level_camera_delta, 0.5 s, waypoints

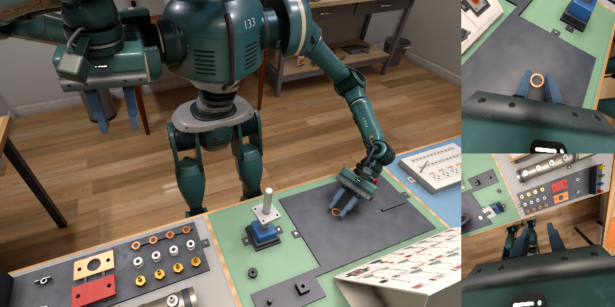R -181 272 370, -5 100 -1, -96 -5 -28, 36. L 325 708 517, -55 70 -45, -62 1 79, 28. Base. Camera 1539, 0 68 74, 100 0 0

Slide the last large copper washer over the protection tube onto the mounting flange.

R500500500 L388363466500523500492 B500500500
